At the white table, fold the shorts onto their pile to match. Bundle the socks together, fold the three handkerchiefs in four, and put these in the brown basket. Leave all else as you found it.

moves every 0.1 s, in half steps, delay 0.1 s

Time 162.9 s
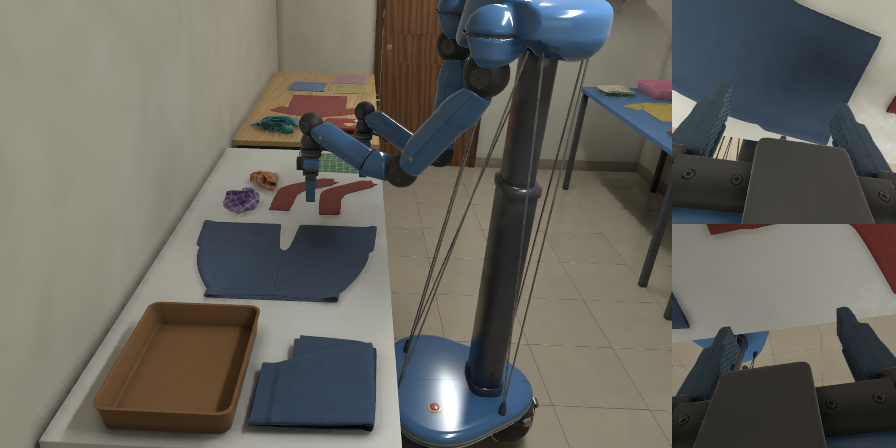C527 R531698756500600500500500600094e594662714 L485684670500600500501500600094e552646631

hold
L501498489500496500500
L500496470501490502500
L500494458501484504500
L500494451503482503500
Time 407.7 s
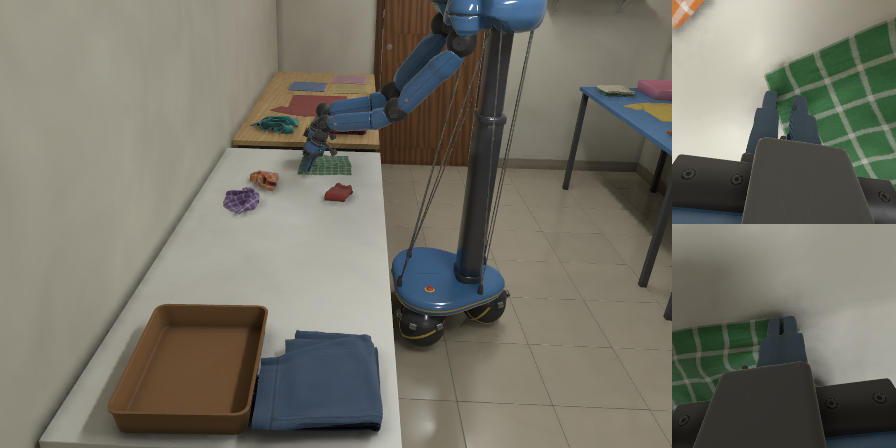C527 R469731890463593501507502600008e568655896 L471730839462593501555521581021e566652812

R501498510500500500515 L496496493500500500507
R501498510 L495496491
R501496510 L495494491
R503488508 L498486494
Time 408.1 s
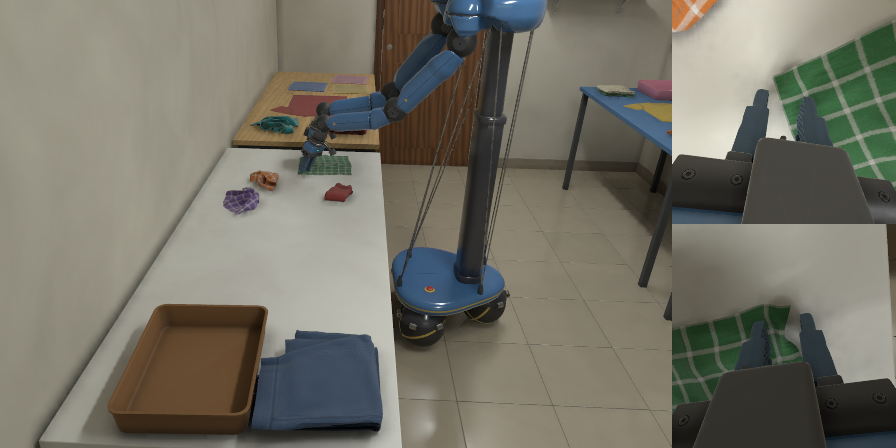C527 R469730892463593501507502600030e568656897 L470729837462593501555521581030e565652811

R506478504 L501478496500500500503
R508470504 L503468497
R508464504500502500504 L505462496
R506460504 L507460496
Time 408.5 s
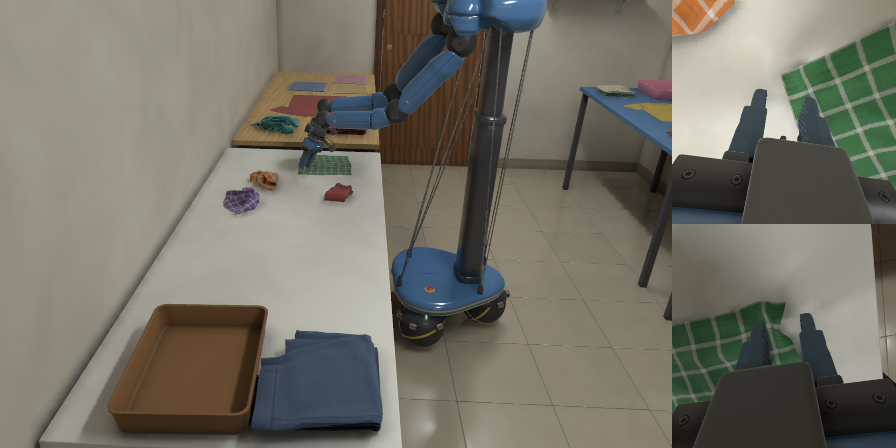C527 R470725893463593501507502600030e571657897 L470724836462593501555521581033e566653810

R508464506500500500506 L504462494500500500503
R508470506 L503468497
R505476502 L501474497
R503486501 L502486499
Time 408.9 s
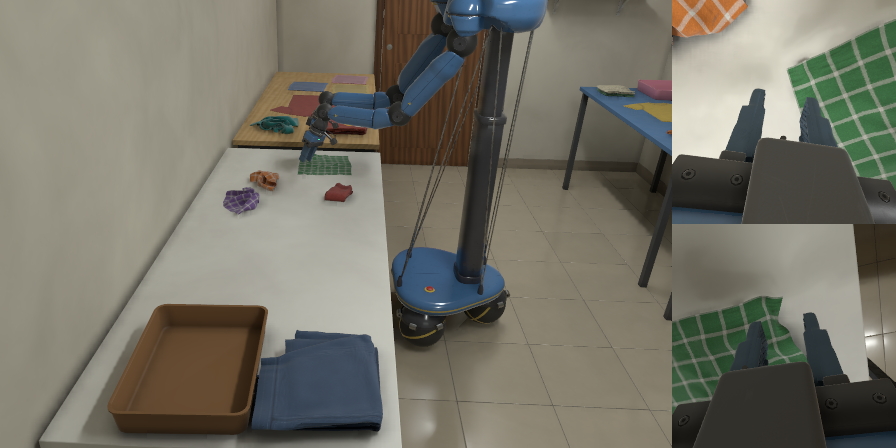C527 R472718894462593501507502600036e574659898 L471716835462593501555521581036e569655809

hold
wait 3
R500498500
hold
hold
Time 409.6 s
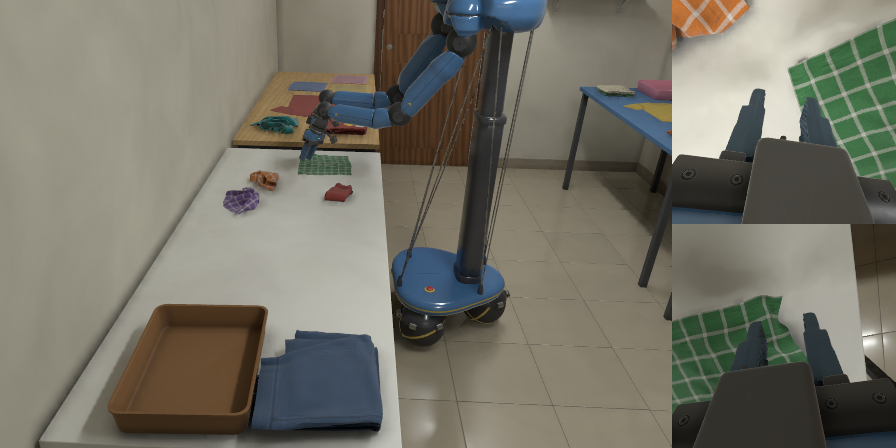C527 R472717894462593501507502600036e574659898 L472715835463593501555521581036e569656809

hold
R498502501 L507502502499508496500
R496504501 L512506504498516494500
R494504502 L515506506496518493500
R494504502499500498500 L519508506495520491503
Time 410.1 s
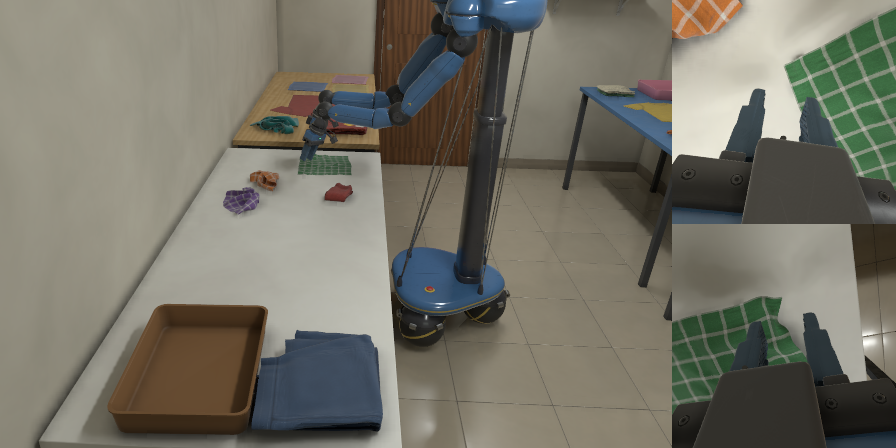C527 R472717894462593501507502600036e573659898 L473716836465594503560521577036e569656809

R495506504 L519508506495522491500
R495506504 L519508506495524491500
R495508504 L522510507495526491500
R492508503 L524510509494526489500
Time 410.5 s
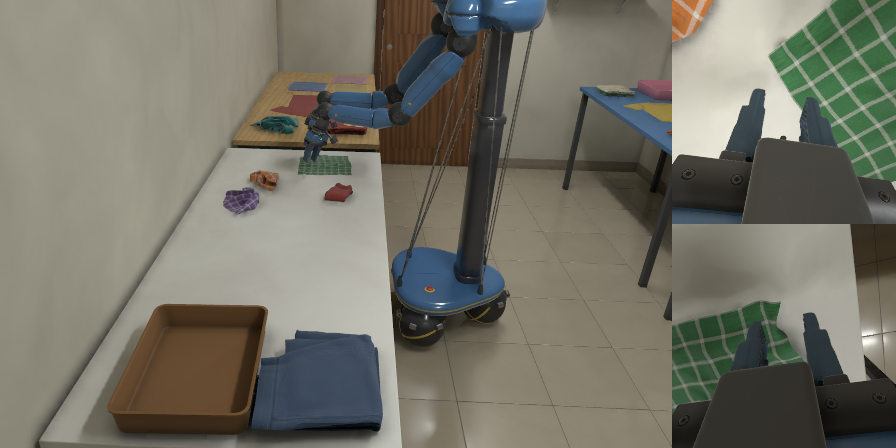C527 R470719895463593501507502600036e572658898 L477718837471596504574519565036e569656809

R492508503502500499500 L526510508494528489500
R493508504 L523510507496528489500
R493510504499500498500 L525512506494528487500
R491510505 L523510507494528489500
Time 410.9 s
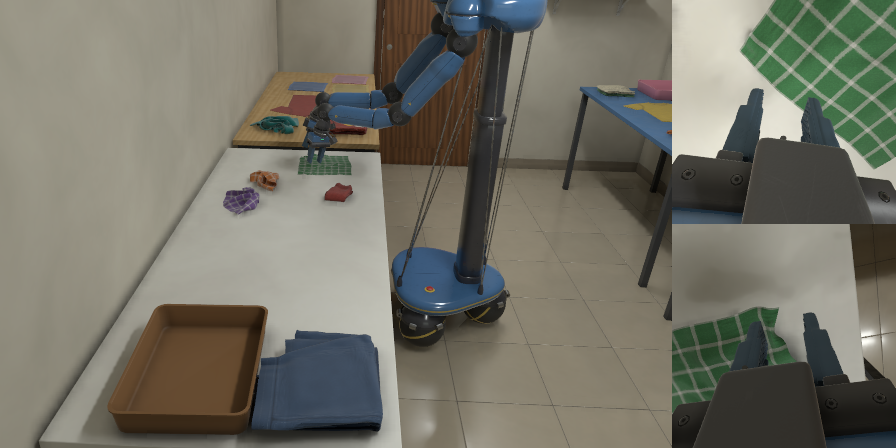C527 R469721896464593501507501600036e569656898 L482720839480598505587515547039e569655810

R491508505 L524510509494528489503
R491510505 L523510507494528489500
R491510503 L523508505494526489500
R492508503499500498500 L521508506495524491500
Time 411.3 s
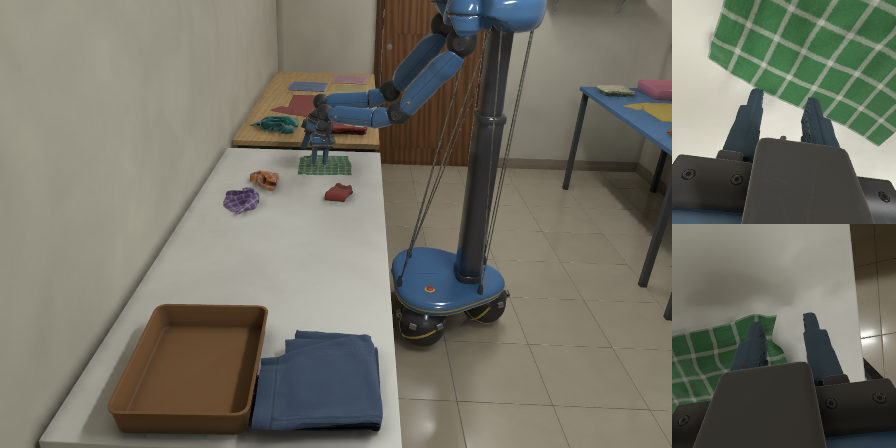C527 R467723897464593501507502600036e566654899 L487723840490599504596509526039e568654811

R493508504 L519508506497522492500
R493508504 L518508504497520492500
R493506504 L516506505495520491500
R494506502 L514506504496518493500
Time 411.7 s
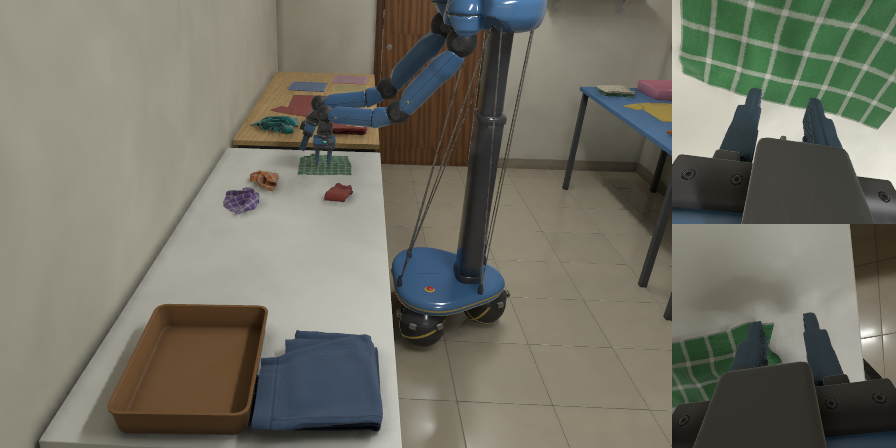C527 R465725898465594501507502600036e563652899 L492725841497600502600503509042e568654812

R496506501 L509512501
R494506502 L504520501499502498500
R494504502 L502526499
R497504503501500497500 L500530500
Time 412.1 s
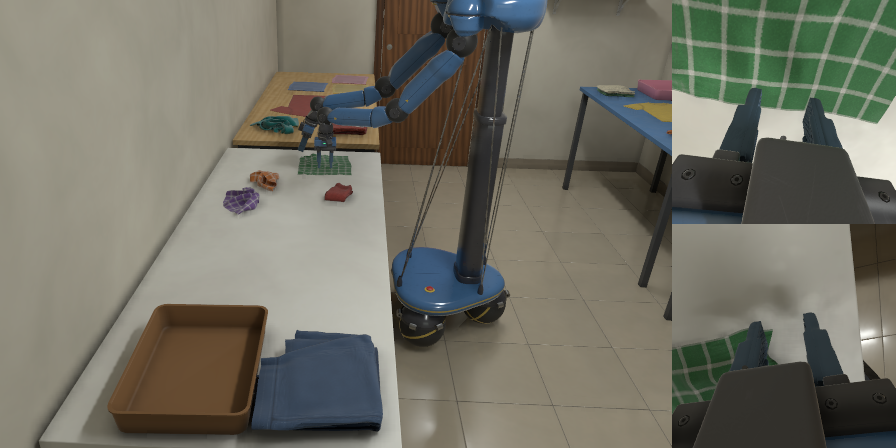C527 R463727898465594501507502600036e561650899 L494728842500600500600500501042e566653813

R499510503 L500528500
R498512501 L500522500
R502516499 L500512500
R502518499
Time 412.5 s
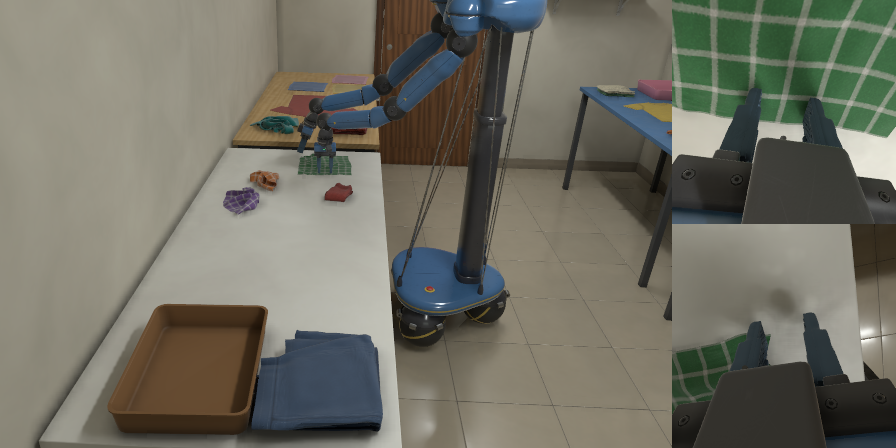C527 R463729899466594501507501600036e558647899 L494734842501600500600499501042e564651814

R502516499
R498512501
R499508503 L502502499
R498502507
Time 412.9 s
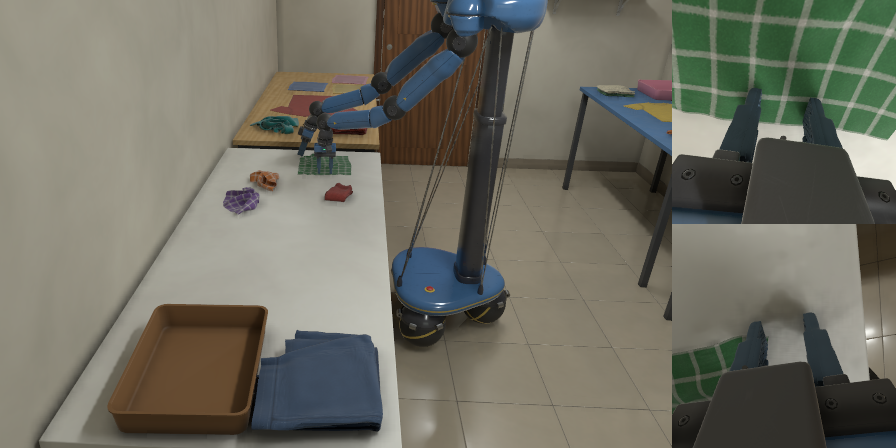C527 R463732899466594501507501600036e556645899 L494734842500600500600500501042e564651814

R498500511
R496500514
R496500514
R498500513
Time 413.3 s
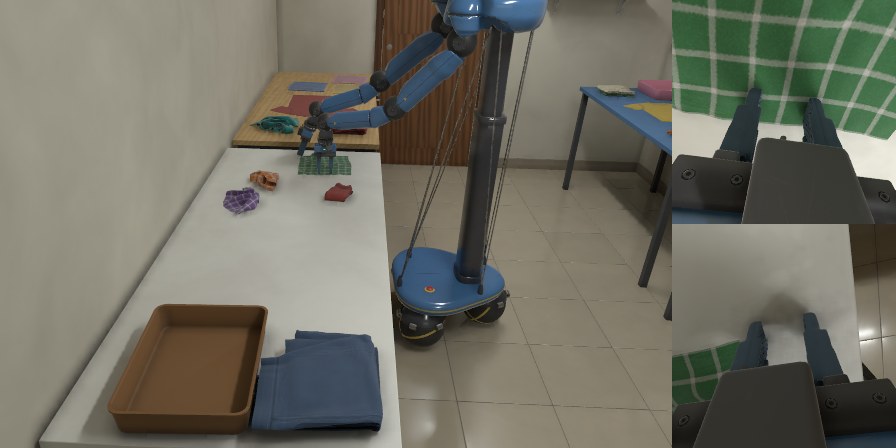C527 R462733901466594501507502600036e555644900 L494734842500600500600500501042e564651814

R499500509
hold
hold
hold
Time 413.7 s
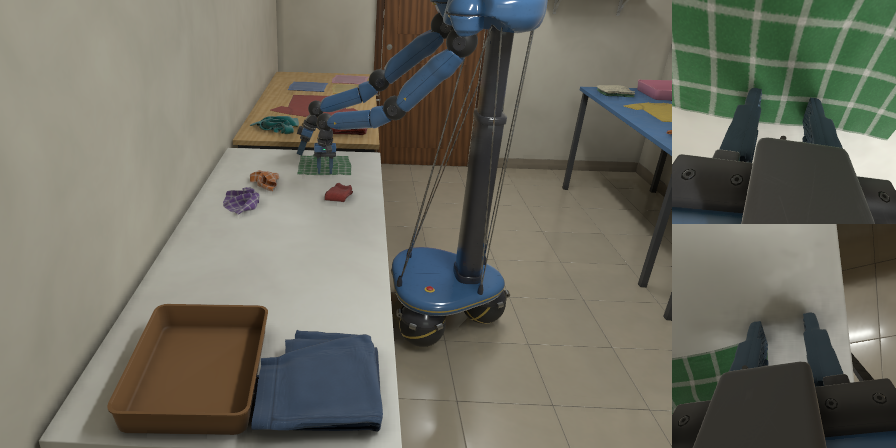C527 R462733903466594501507502600036e554643901 L494734842500600500600500501042e564651814

R499500503
R498498507
R502482506
R505466502
R509468501500498500500
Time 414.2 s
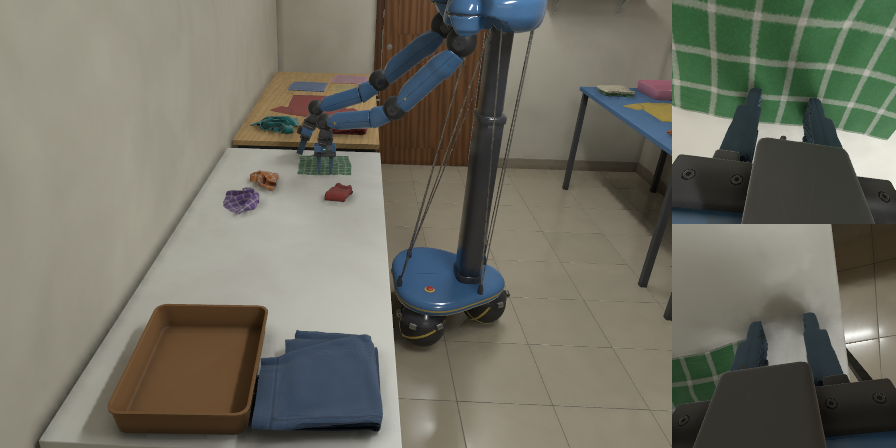C527 R462731904466594501507501600036e555644902 L494734842500600500600500501042e564651814

R510478499500494500500
R511484496501488497500
R511484496503480497500
R513490495505476496500
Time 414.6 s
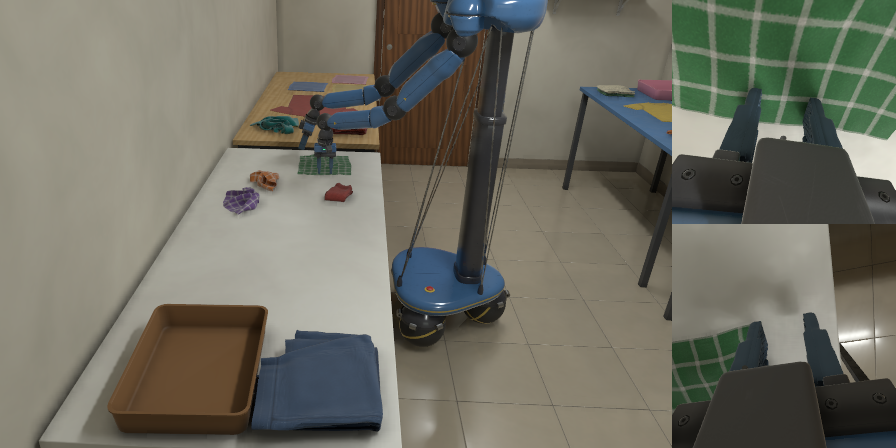C527 R464725903467594500502501600036e561650902 L494734842500600500600500501042e564651814

R514494493505476496503
R516496490504474494500
R518498492504472494500
R518500492505472496500
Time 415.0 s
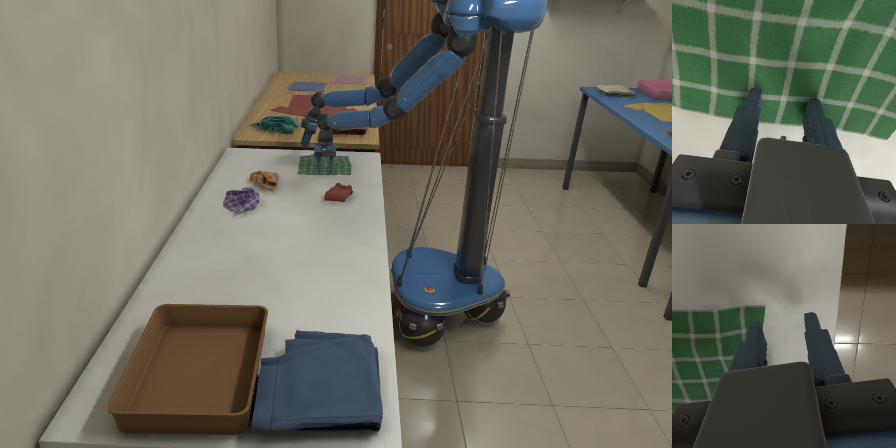C527 R467724902470595497483498599039e563652902 L494734842500600500600500501042e564651814

R518500492505470496500
R518498492504468494500
R518498492504468494500
R520498491506468494500
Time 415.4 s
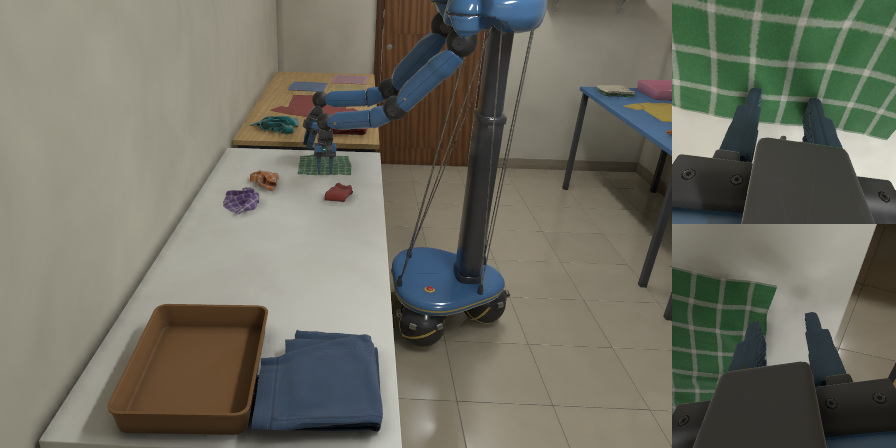C527 R472723900475597494461495592039e565653902 L494734842500600500600500501042e564651814

R522500490506468494500
R520498491506468494500
R520498491506466494500
R521498493504466494500
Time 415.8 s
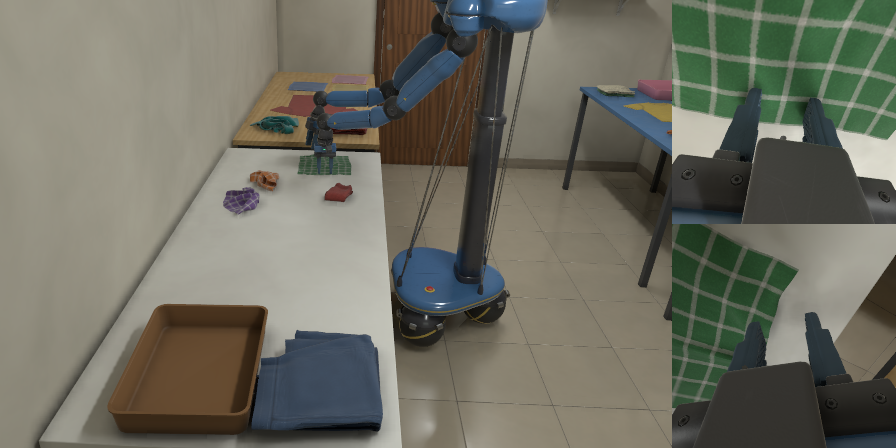C527 R476723898481598493439493579039e567654901 L494734842500600500600500501042e564651814

R523498492504468494500
R521500493506468494500
R520500491507468496500
R518498492505468496500
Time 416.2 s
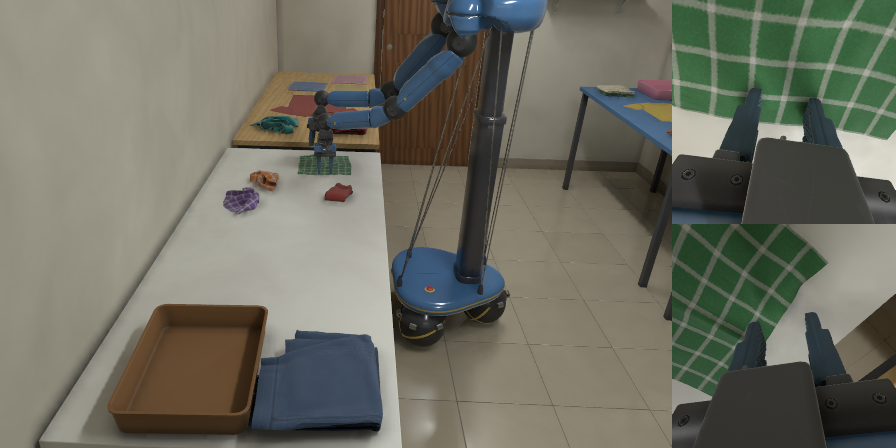C527 R481723897487599493421494560039e568655900 L494734842500600500600500501042e564651814

R519498494504470494500
R519498494504472494500
R517498494504472494500
R517498494504474494500
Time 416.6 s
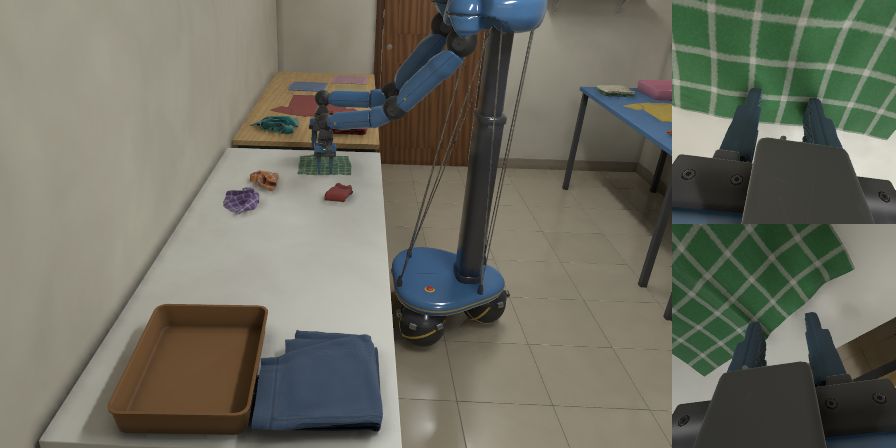C527 R485723895492600494409495540039e569656899 L494734842500600500600500501042e564651814

R515498495505476496503
R515500495505476496500
R515498495503476497500
R513498494503478497500
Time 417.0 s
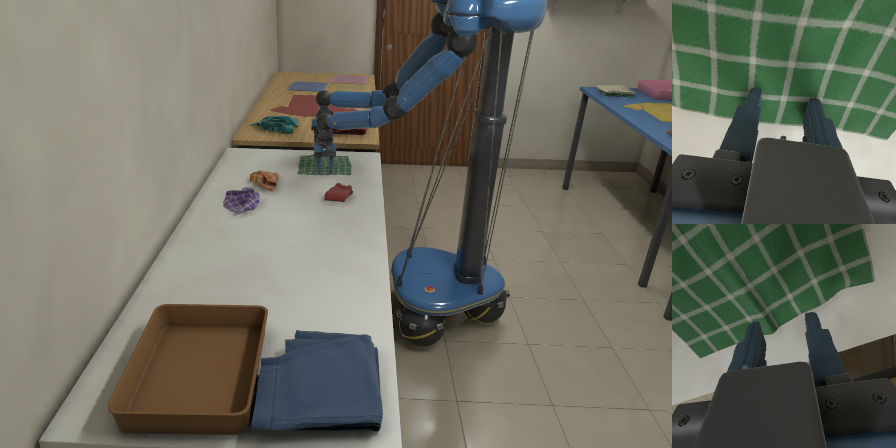C527 R489722894496600497402497521039e571657898 L494734842500600500600500501042e564651814

R513498494503480497500
R513498495502480495500
R512500498503480497500
R506500498503488497500
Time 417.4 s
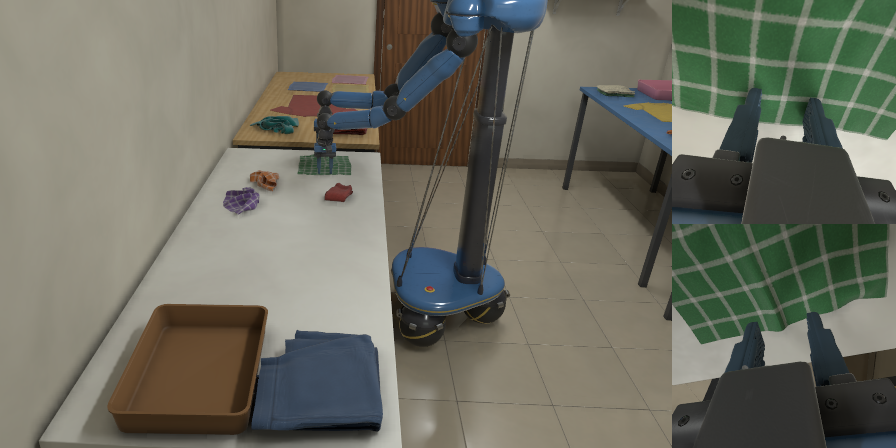C527 R492722893499600499400499505042e572658898 L494734842500600500600500501042e564651814

hold
R500500500500500500500
hold
hold
